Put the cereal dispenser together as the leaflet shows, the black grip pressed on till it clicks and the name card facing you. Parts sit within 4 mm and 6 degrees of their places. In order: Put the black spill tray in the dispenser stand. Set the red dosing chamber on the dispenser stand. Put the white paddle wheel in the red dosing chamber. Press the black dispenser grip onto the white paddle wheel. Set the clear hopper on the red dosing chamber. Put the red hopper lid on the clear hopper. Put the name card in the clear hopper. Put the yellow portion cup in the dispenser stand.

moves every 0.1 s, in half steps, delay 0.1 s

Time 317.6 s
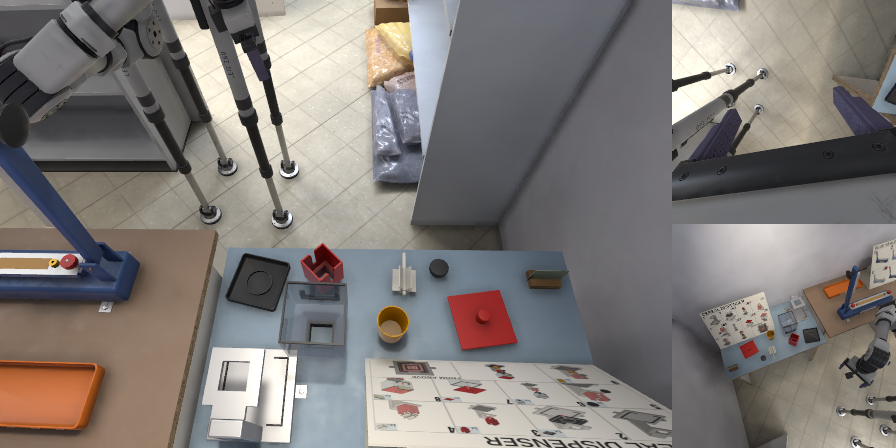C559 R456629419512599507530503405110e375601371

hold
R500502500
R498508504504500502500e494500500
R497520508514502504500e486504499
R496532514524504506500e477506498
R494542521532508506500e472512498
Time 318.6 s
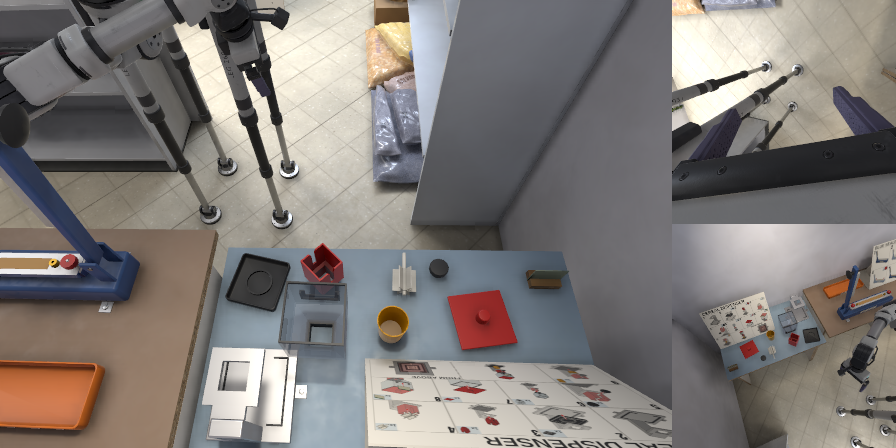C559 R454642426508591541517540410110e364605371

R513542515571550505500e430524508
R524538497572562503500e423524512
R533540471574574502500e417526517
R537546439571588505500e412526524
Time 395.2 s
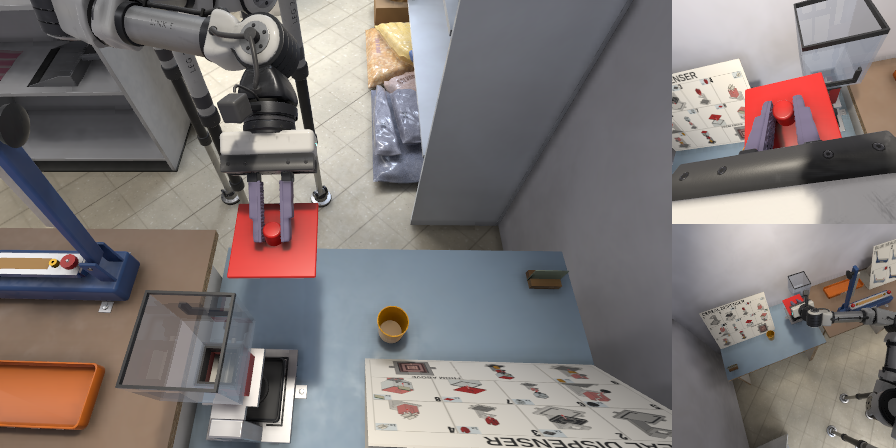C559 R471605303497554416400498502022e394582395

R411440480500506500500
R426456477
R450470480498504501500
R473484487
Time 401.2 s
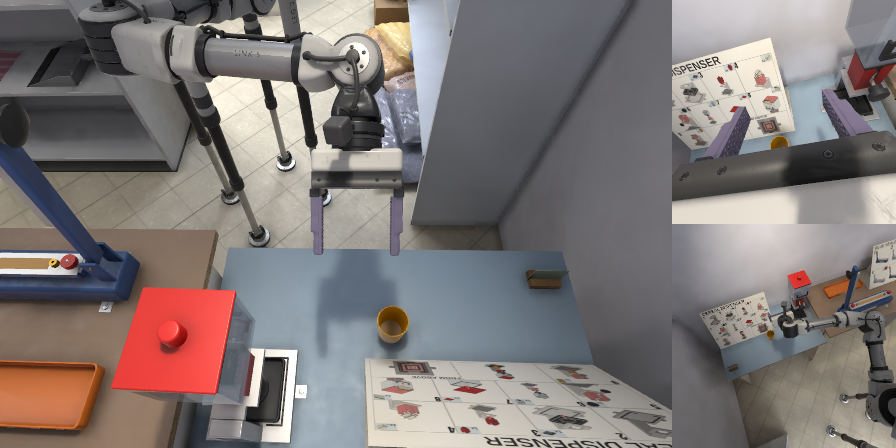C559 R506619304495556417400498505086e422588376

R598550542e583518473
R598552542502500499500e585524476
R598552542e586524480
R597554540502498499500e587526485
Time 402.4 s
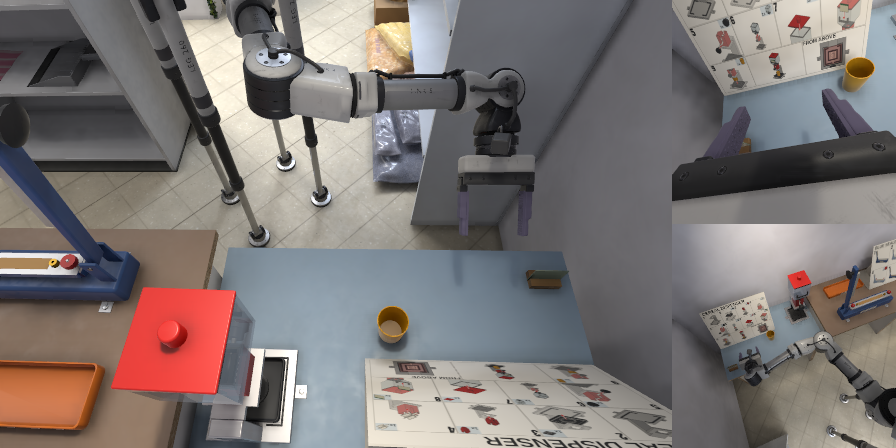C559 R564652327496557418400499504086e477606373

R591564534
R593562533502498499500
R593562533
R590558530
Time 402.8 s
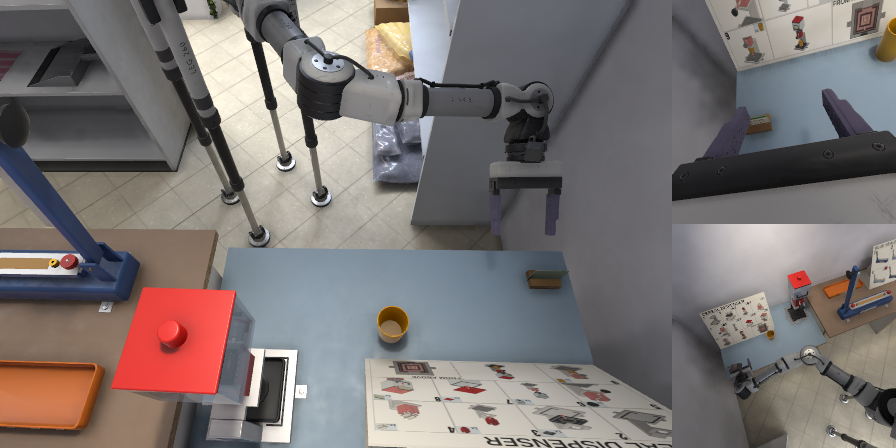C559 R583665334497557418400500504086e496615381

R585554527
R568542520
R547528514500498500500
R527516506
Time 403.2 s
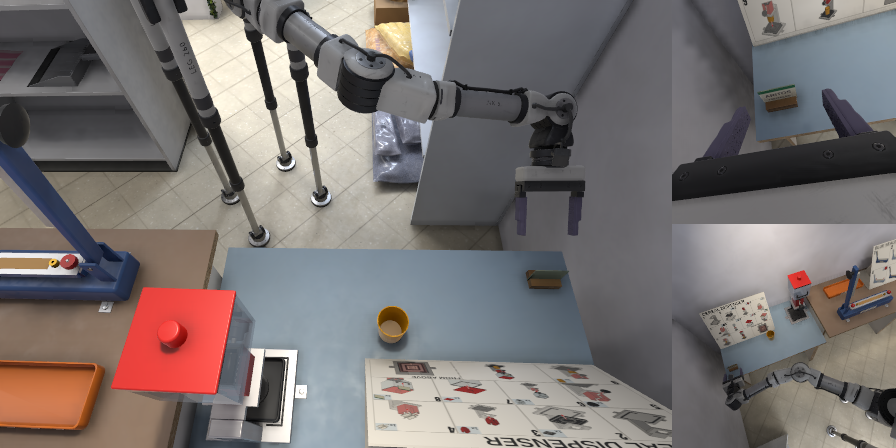C559 R598673338497557418400500503086e511622393

hold
R503502500
hold
hold
R501508489
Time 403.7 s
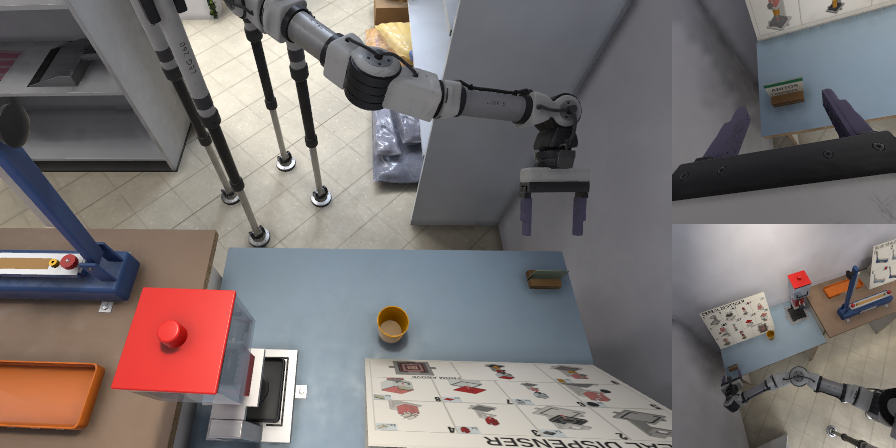C559 R599674339498557418400500503086e512623394

R502518477
R500534463
R499542453500502500500
R498546449
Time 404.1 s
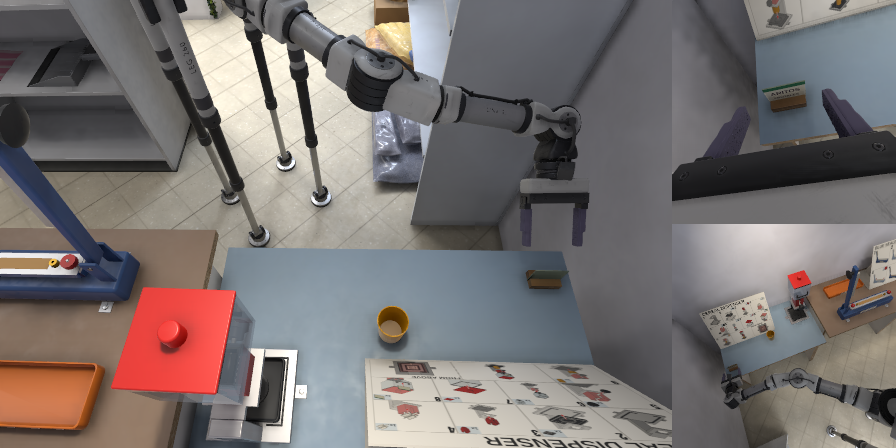C559 R599680332497558418400500504086e514627397

R497542454
R499532466
R499520477
R499510487
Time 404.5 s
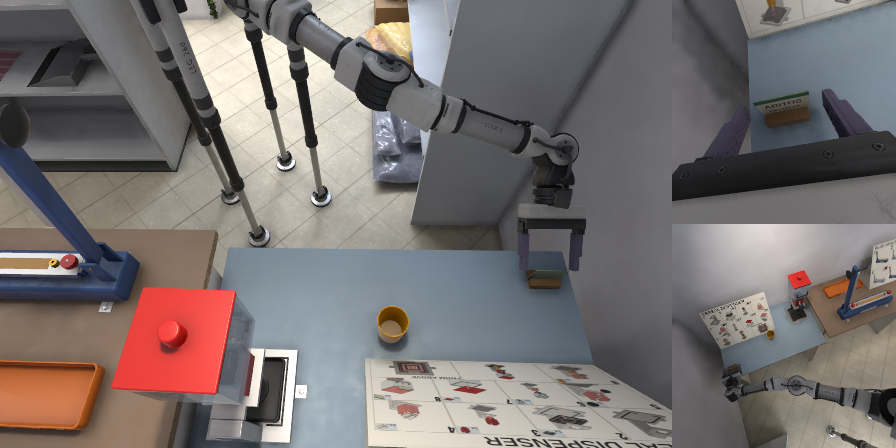C559 R599686325497558418400500504086e519631403

hold
R500500500
hold
hold
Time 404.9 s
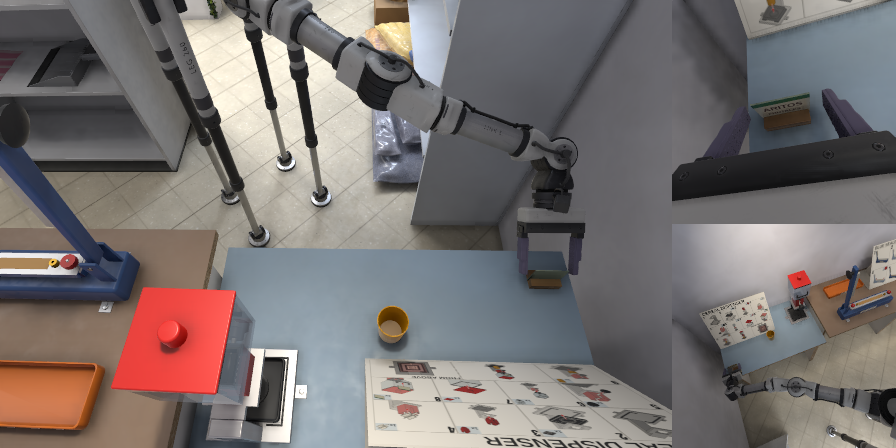C559 R599687324497558418400500504086e519632403

R503498500
R505496503
hold
hold
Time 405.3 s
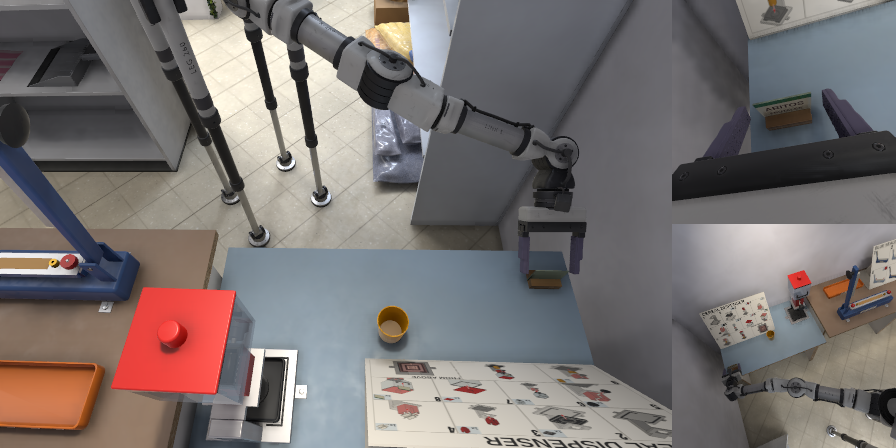C559 R600686324497558418400500504086e519632404

hold
R500500500500500500473
hold
hold
hold
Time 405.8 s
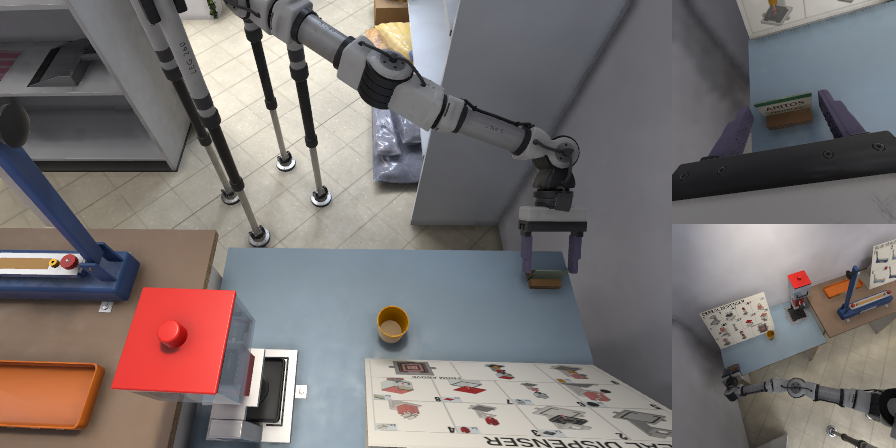C559 R600686324497558418400500504064e519632404

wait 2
R500498500500500500495
R500486500
R499470498
R490452498
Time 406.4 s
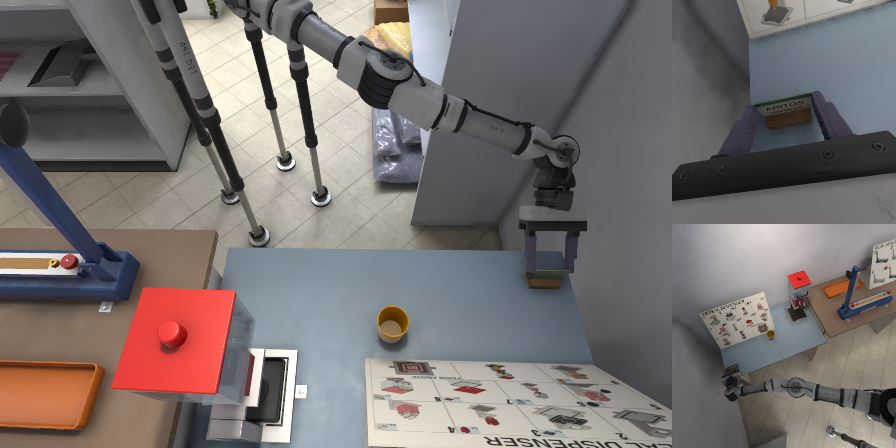C559 R600685325497558418400500504063e518630402

R475440495
R447436488e426452419
R420438482
R401444478498500501500
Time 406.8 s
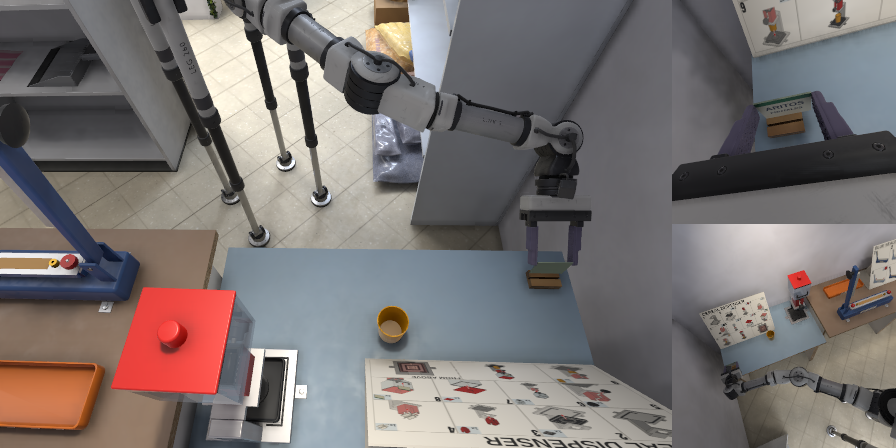C559 R592673323497557418400500504063e504621387

R394446479
R392448477e386458440
R392448477500502500500e393458450
R392448477e392460462
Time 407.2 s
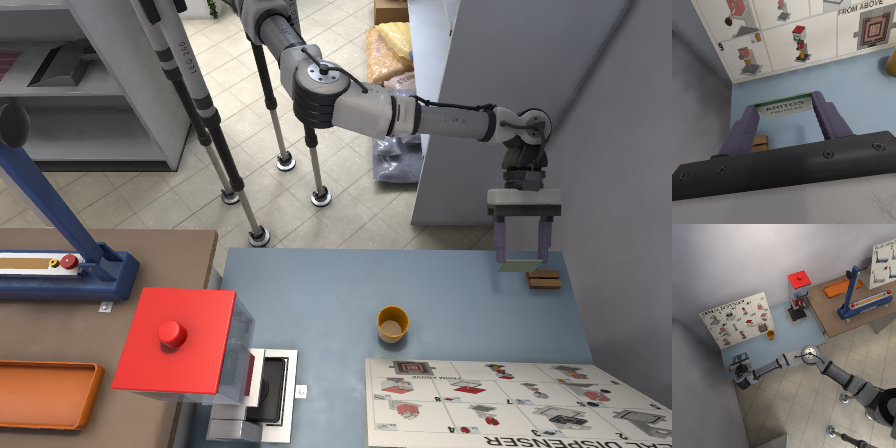C559 R571663319497557418400499503063e481613374

R391450479e394462470
R392446477498502501500
R391450479
R392448477
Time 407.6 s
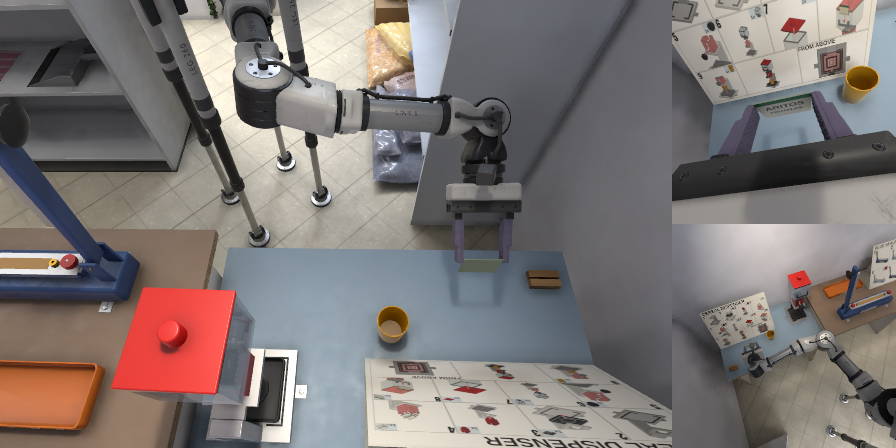C559 R549653315496556417400499504063e460606369

R391450476
R392448477498502501500
R391450479e397462513
R391448479e398460520
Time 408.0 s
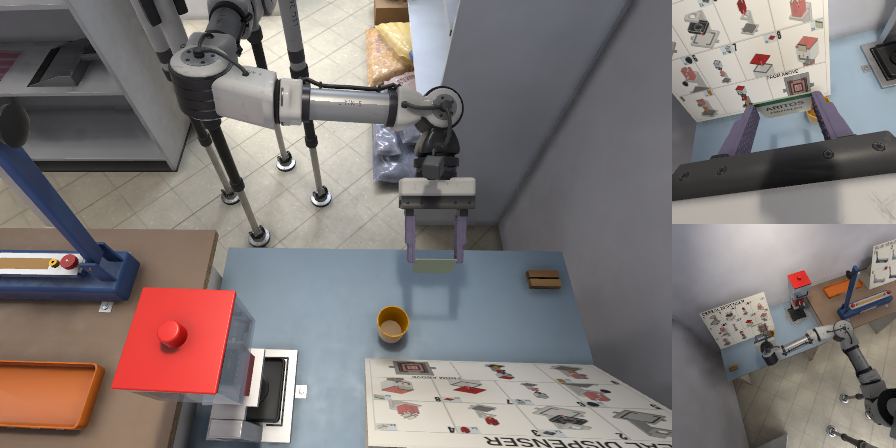C559 R527643311495555417400498505063e438599370

R392448477e400464526
R392450477498500501500e401470533
R392448477
R391448479
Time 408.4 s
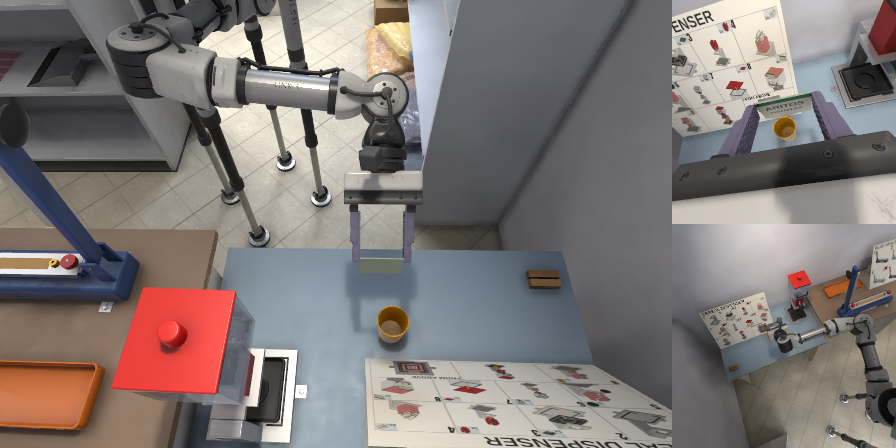C559 R505633307495555417400498505063e418592377

R392448480497502500500
R392450477
R392450477
R391448479498500501500e428478558
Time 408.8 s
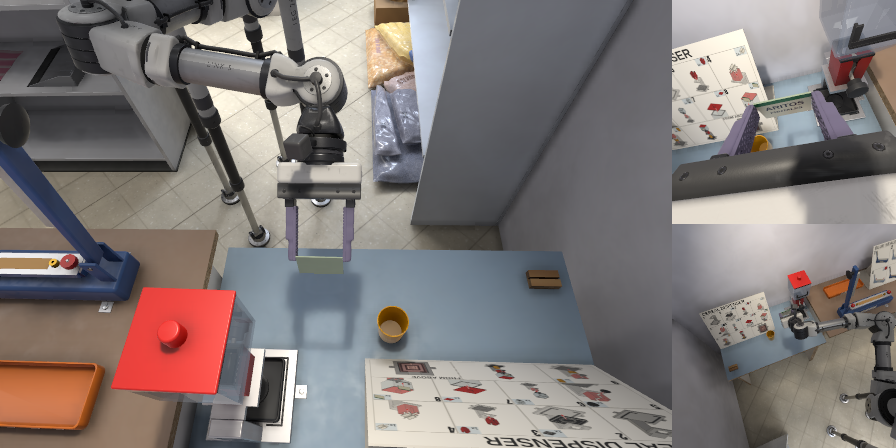C559 R484623303494554416400498506063e401589387

R392448480
R398452480498502501500
R408458483
R433468487
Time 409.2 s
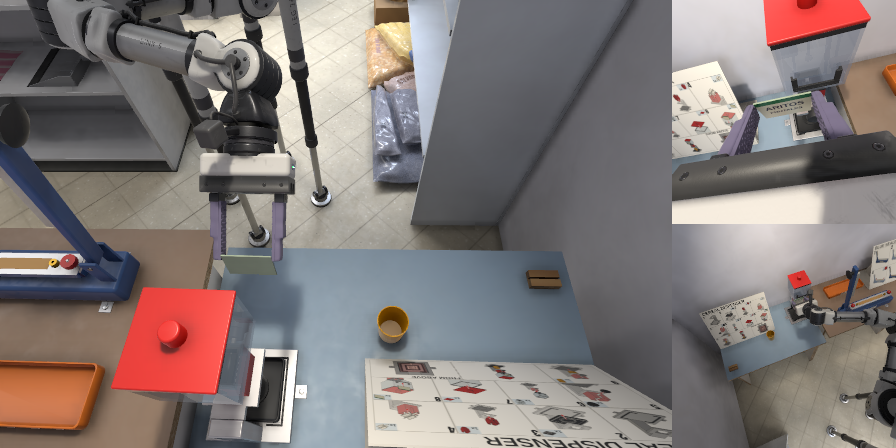C559 R463613299493554416400497506063e389586398

R458480492497500500500
R480492496
hold
R500500500
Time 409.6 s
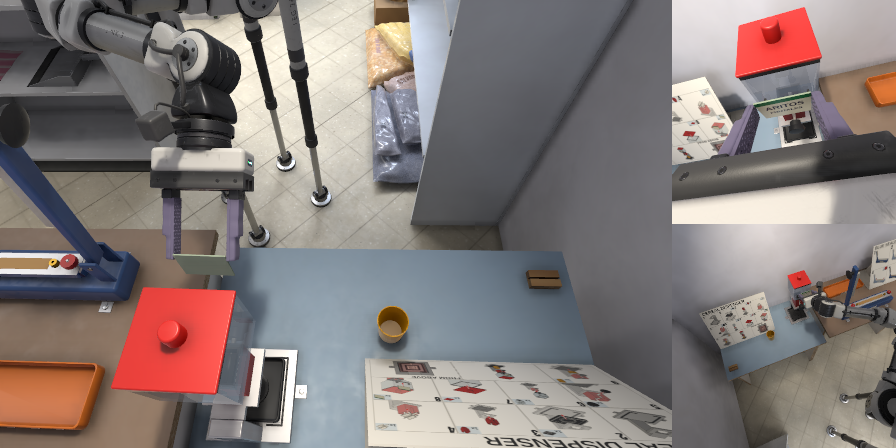C559 R455609298493553416400497506063e386586401

hold
hold
R500500482503500500500
R498502464
R499506450
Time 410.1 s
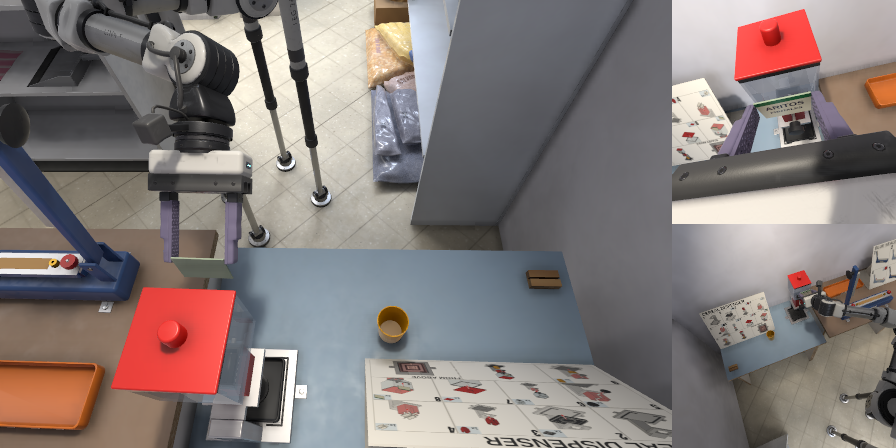C559 R455609294493554416400497506063e388587399

R499512453
R501518467500500500500
R499526487e503506495
R502530499
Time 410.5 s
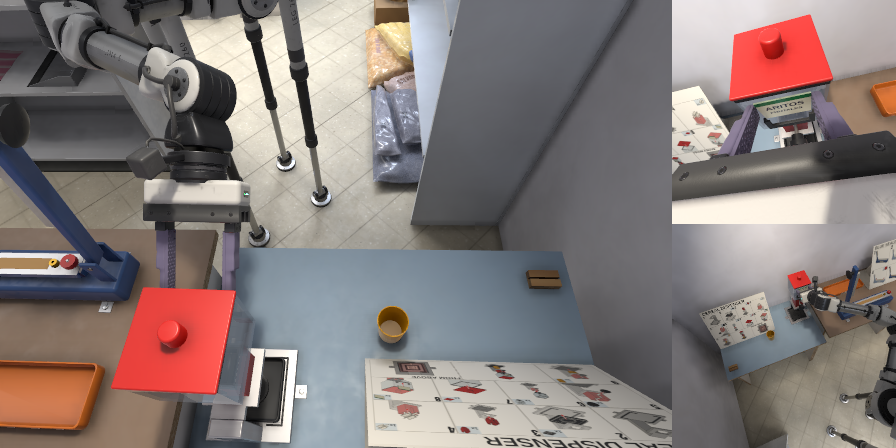C559 R455613288493555417400497506063e390589395

R498530501
R500528500
R500520500
R501510502
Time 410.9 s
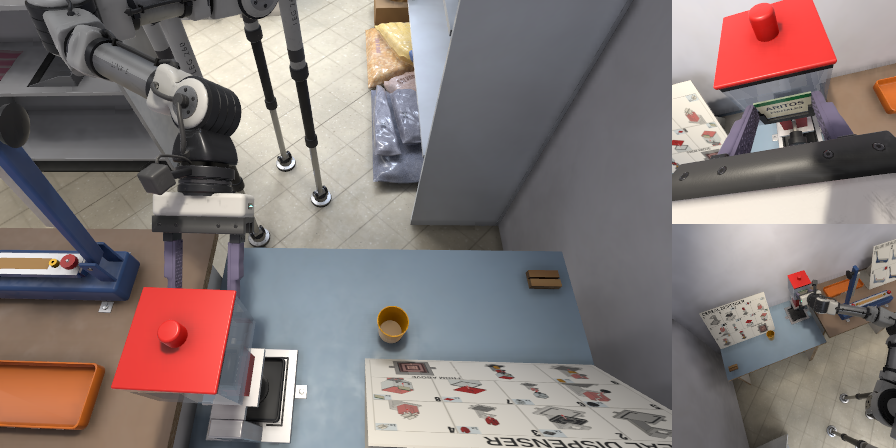C559 R455618288493554416400497506063e390591395

hold
hold
R500500500502500499523
hold
R500500500500500500500
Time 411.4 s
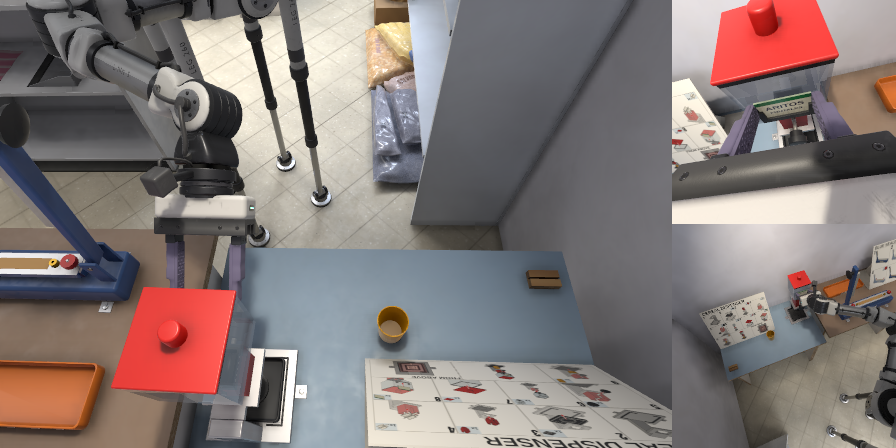C559 R455618288494555417400498506063e390591395

hold
hold
hold
hold
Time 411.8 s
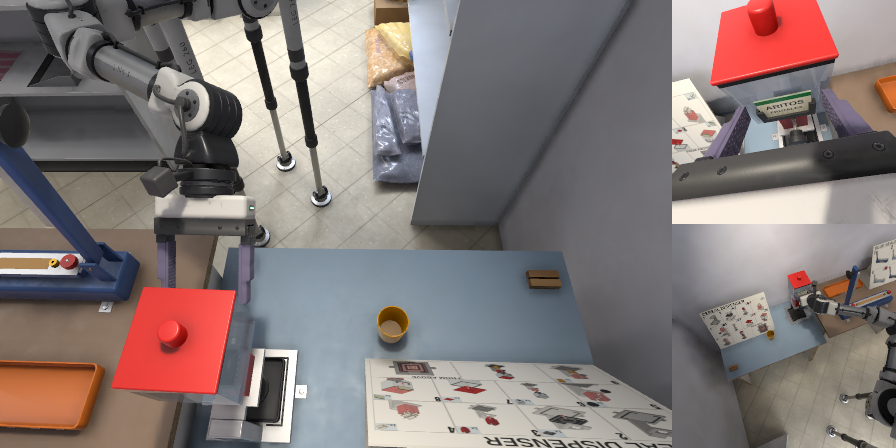C559 R455619288493555417400497506086e390591395

hold
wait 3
R501494510
R503486524
R507478539
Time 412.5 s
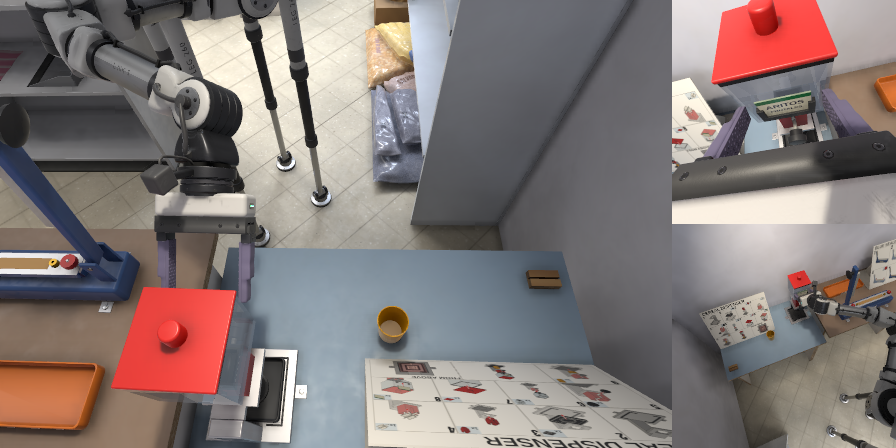C559 R455617290494555417400497506086e389591396

R512480548497498500500
R527504546494498500500
R543534537492498499500
R558564529492496499500
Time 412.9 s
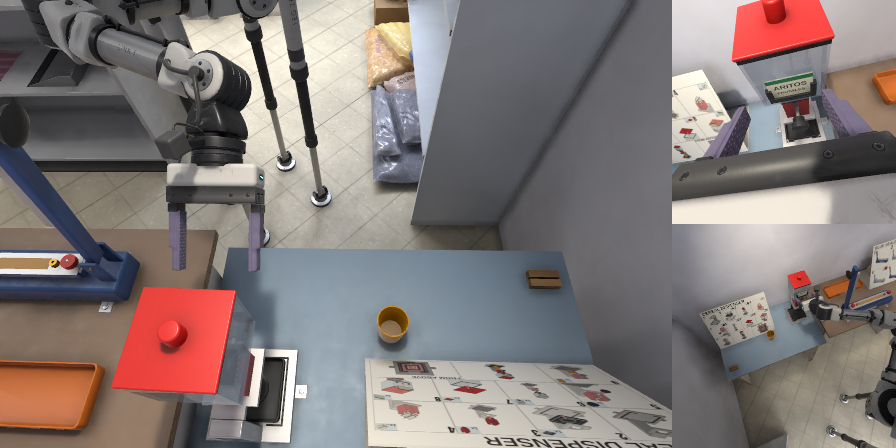C559 R460618299495552414400498505086e387591398

R569580527489496499500
R575588530487494498500
R577588531487494498500e532552461
R575590530489496499500
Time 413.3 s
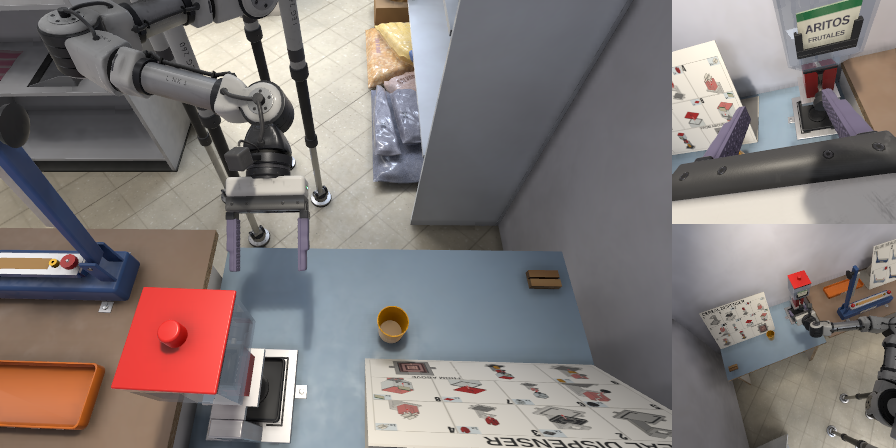C559 R474635304499544410400499501086e392601391

R575590530487496501500
R575590530487494501500
R575590530489494499500
R573588532487496498500
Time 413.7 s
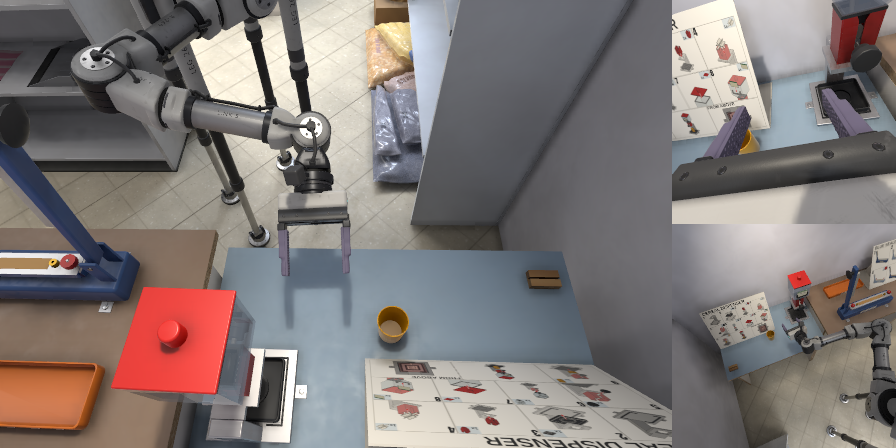C559 R489652310502536407400499497086e401614383

R573590532487496498500
R574590533487494501500
R573588532487494501500
R569584530489496499500
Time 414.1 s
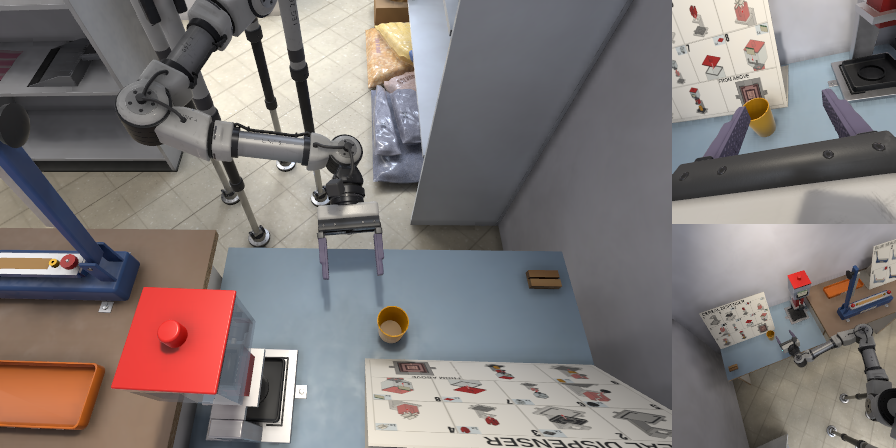C559 R504670317506527404400500494086e415628377

R562574525490496498500
R547556520492496499500
R529536515
R512516508
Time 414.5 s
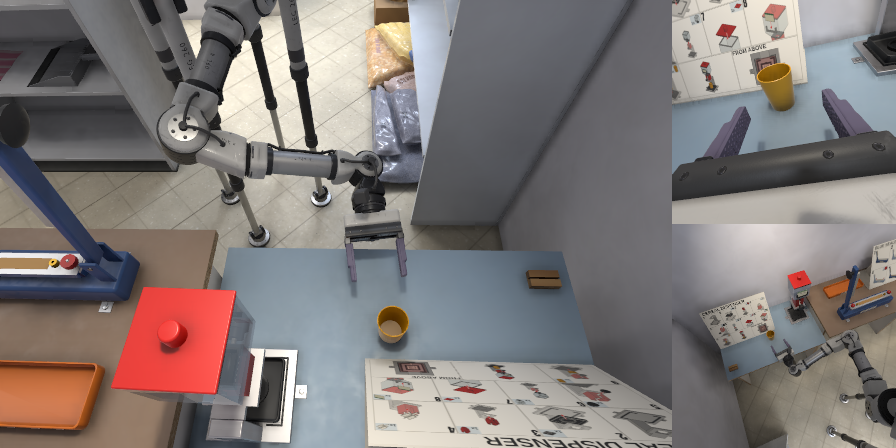C559 R514682321508521403400500492086e425638376

R504504502
hold
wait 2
R502500487
R506502473
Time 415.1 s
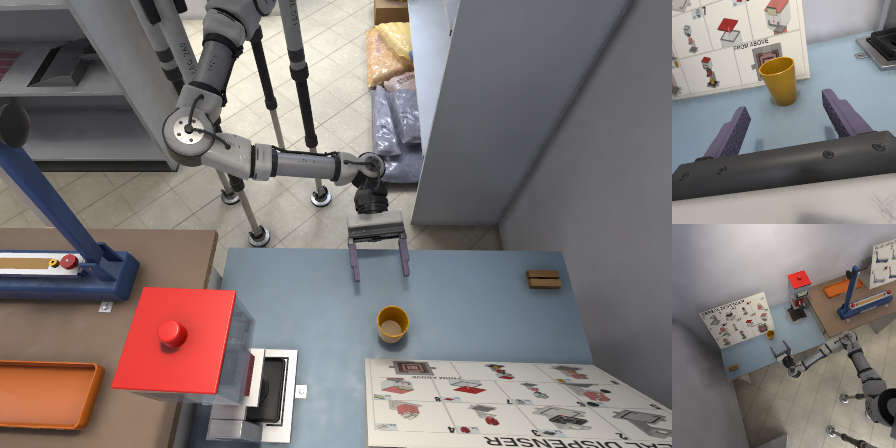C559 R515683320508521403400500491086e426638376

R512506453
R514510437
R512514429
R509516431
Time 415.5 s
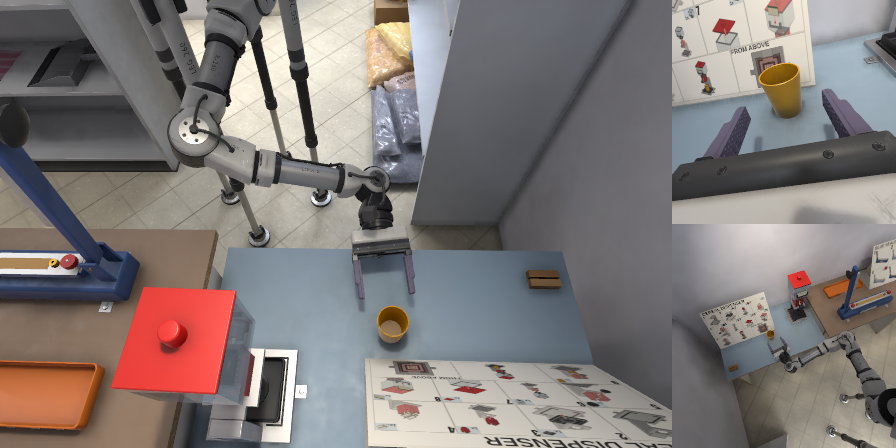C559 R517684309508521403400500492086e429638375

R506516437
R505514445
R503512458
R502508472
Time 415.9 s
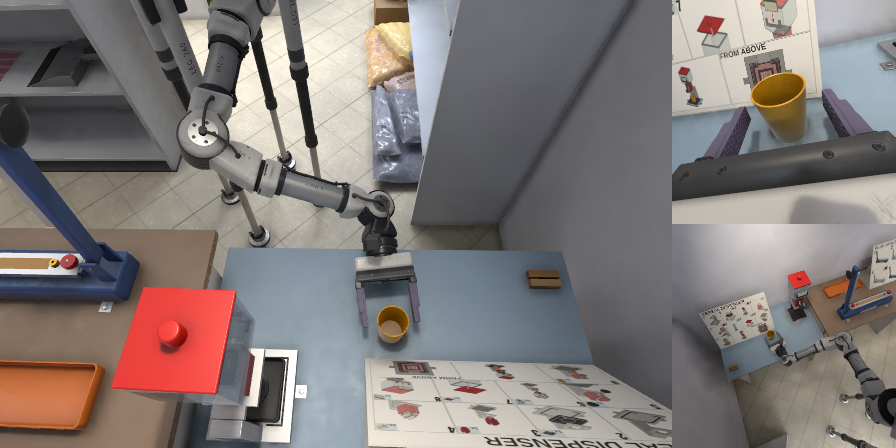C559 R518687297508521403400500492086e433639374

hold
hold
R500500500
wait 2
R500500500500500500463
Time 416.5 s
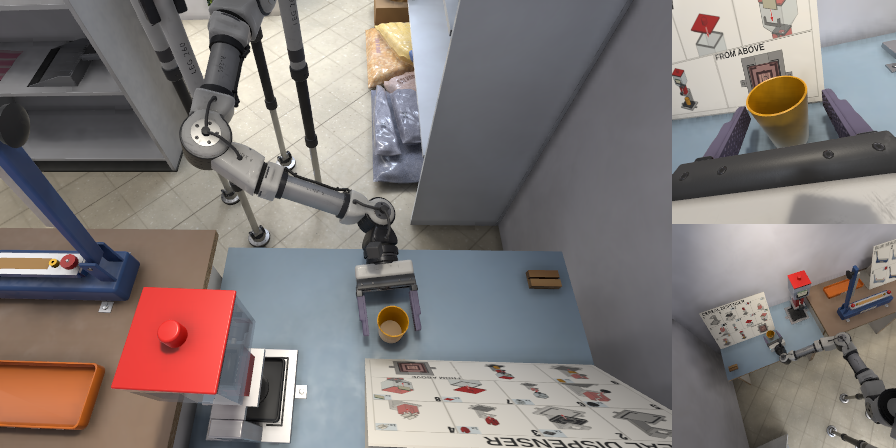C559 R518687295508521403400500491086e434639374

hold
hold
hold
hold
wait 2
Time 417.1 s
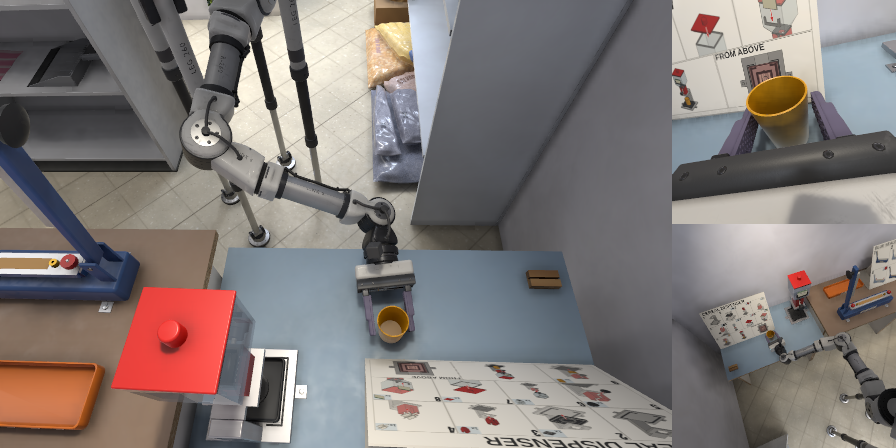C559 R518687295508521403400500491054e434639374

hold
R500494500
R500482500500500500494
R494468500e495476494
R483458499500502500500
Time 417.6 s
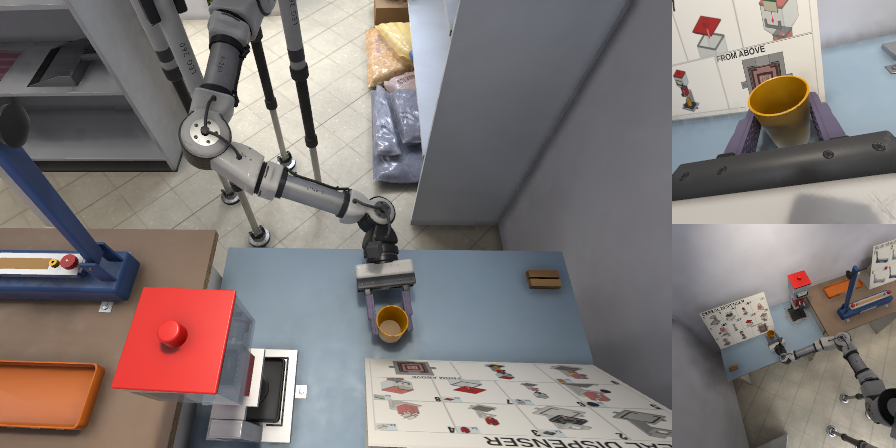C559 R518685295508521403400500491054e433637373

R462458496500504500500
R434466494500506500500
R408476492498508501500
R393484493498508501500
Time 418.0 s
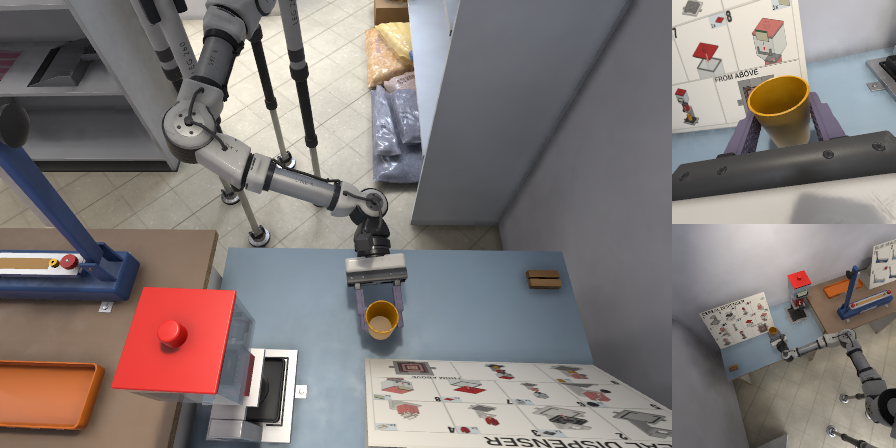C559 R508678295505521402400500494054e423631375

R387486492500508500500
R384488492500508500500
R387496492500508500500
R386504491498506501500
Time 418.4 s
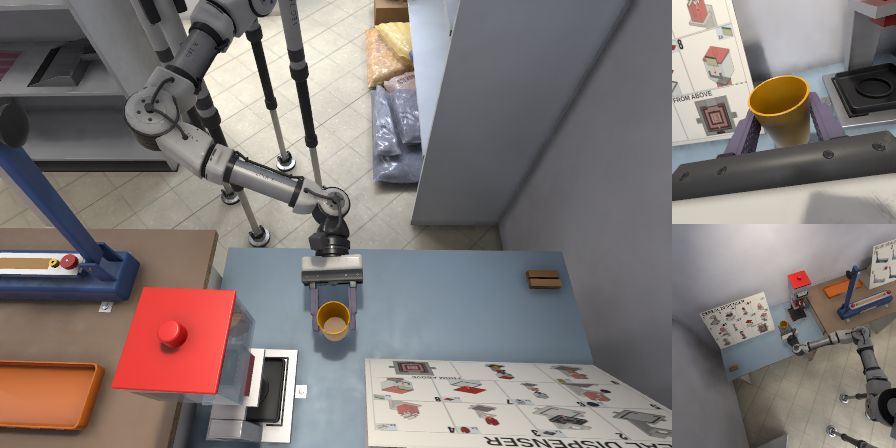C559 R486675294500521402400499500054e406628381

R391512491498506501500e438482536
R399514490501506502500e445484535
R421512492e458490528
R444510493500504500500
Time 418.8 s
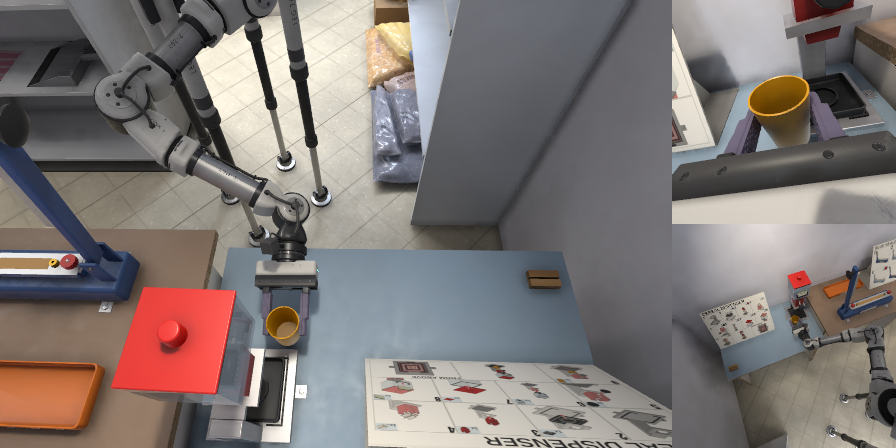C559 R464677292496521402400499504054e395625388

R470506497
R489502499500502500500
R497500500
hold
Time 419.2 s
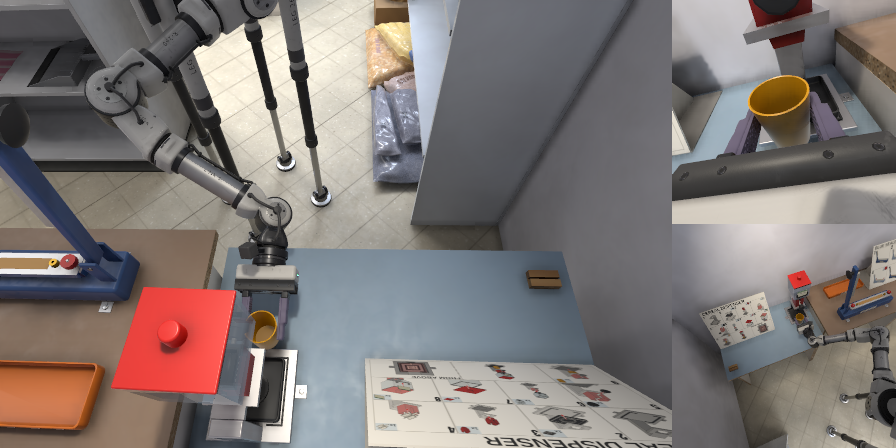C559 R459679292494521402400499506054e393625390

hold
R499500487
R493500471
R488500447
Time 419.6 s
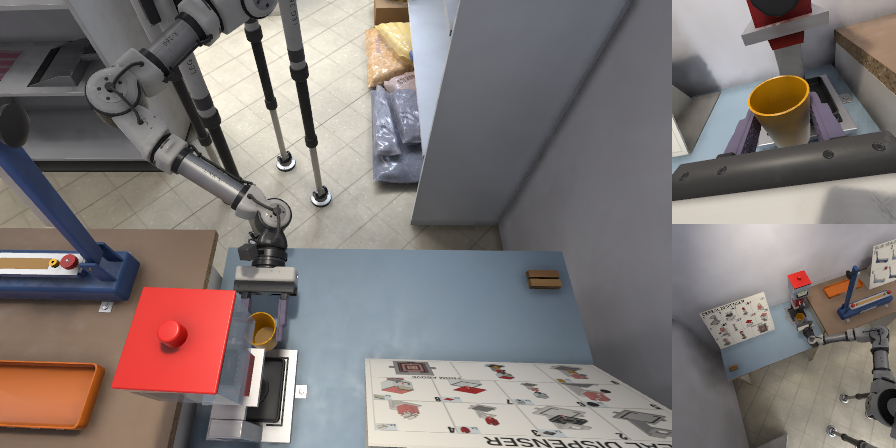C559 R458678289494521402400499506054e394625389

R482502428
R480502419502500499500
R479504425
R485510444
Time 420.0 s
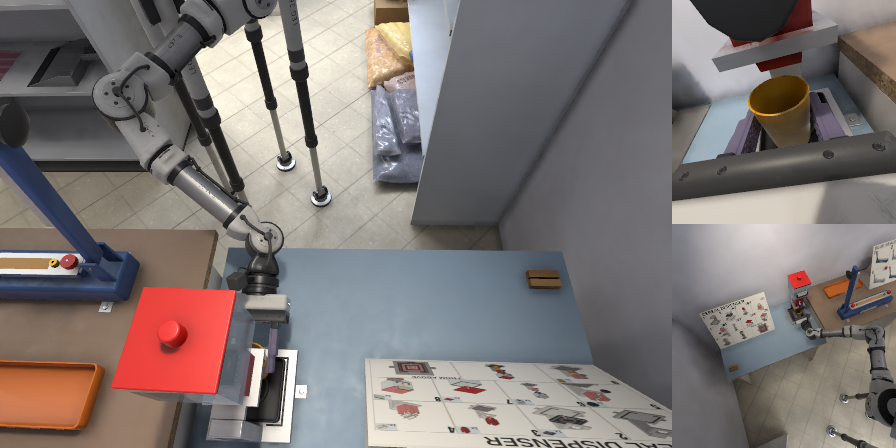C559 R454679274494521402400499506054e399626386

R491520465
R495528486
R499528496
R501518502
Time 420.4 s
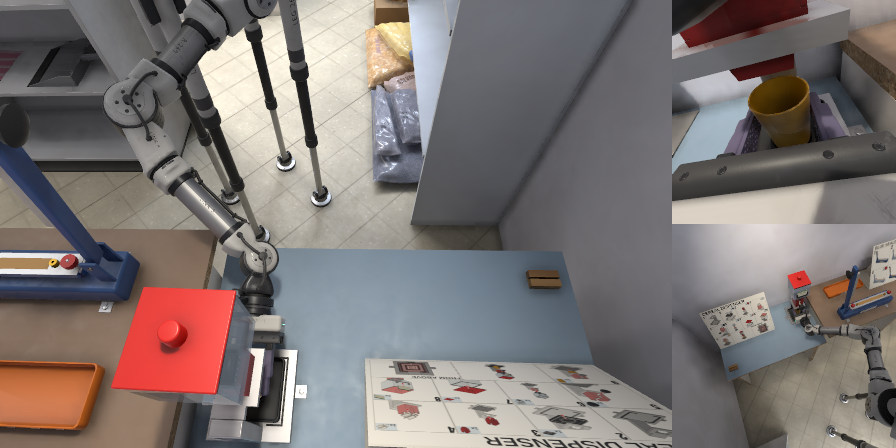C559 R453683269494521402400499506054e402629384

hold
hold
hold
R500502500502498499532
hold
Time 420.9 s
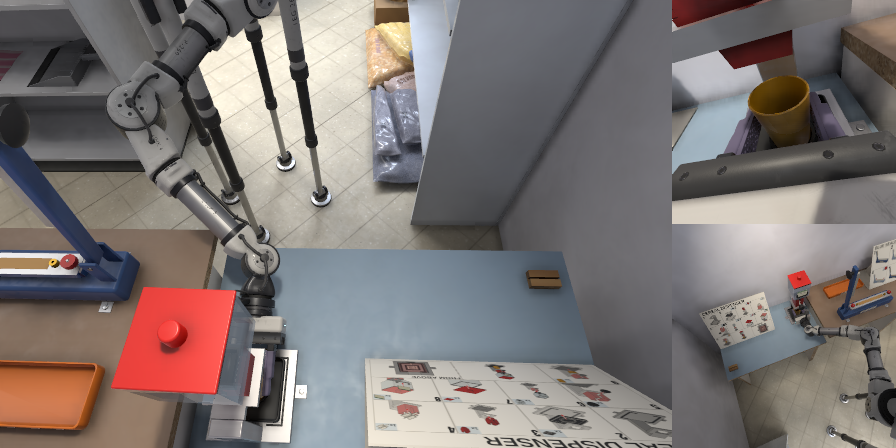C559 R453684269495521402400500505054e402630385

R500502500500500500500
hold
hold
hold
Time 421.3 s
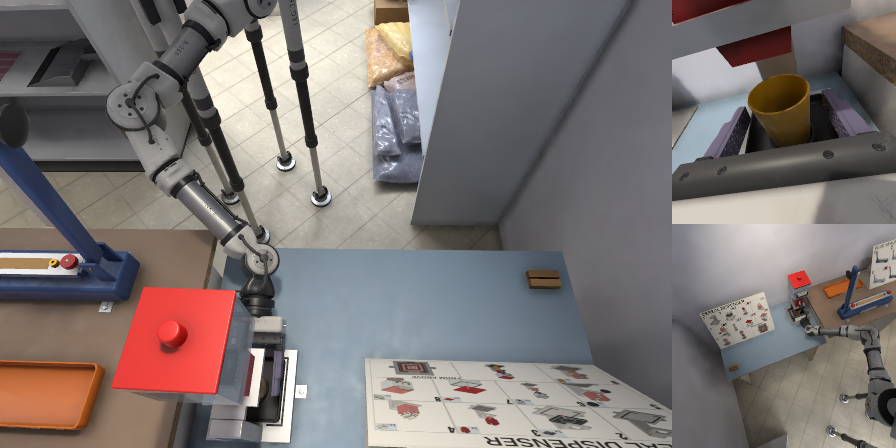C559 R453684269495521402400500505086e402630385

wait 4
R498500501
R499498511
R501494526
R504486550
R504480568
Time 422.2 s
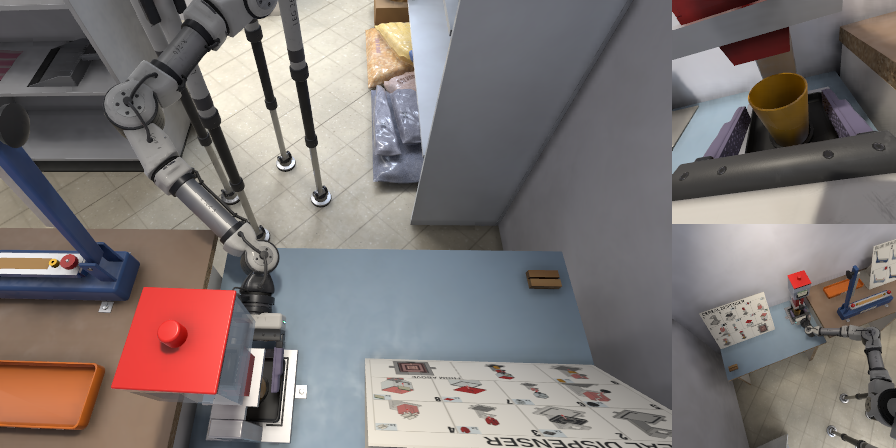C559 R454683273495521402400500505086e399629386

R503476580e460478527
R503472580e460472527
R504458571
R503450561
